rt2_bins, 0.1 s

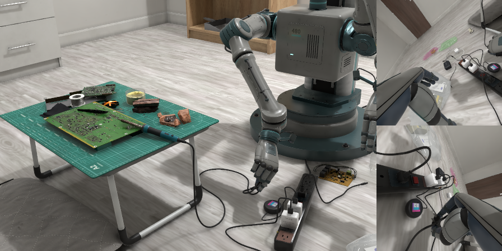R 601 123 81, 33 -26 -91, 70 71 5, 3, tips 14 31 122, 15 66 123, 7 32 70, -8 28 65, -17 31 56. L 454 382 256, 0 0 -100, -98 -20 0, 93, tips 15 10 122, 21 -103 119, 4 -105 123, -13 -106 119, -28 -102 98. Camera 1581 750 821, -66 -62 -42, -67 74 -5

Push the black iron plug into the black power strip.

0 117 133 131 131 134 116 255 128 128 128 128 128 128 128 128 128 128 128 128 128 128 128 128 128 128 128 128 128 0 128 128 128 128 128 128 128 128 128 128 128 128 128 128 128
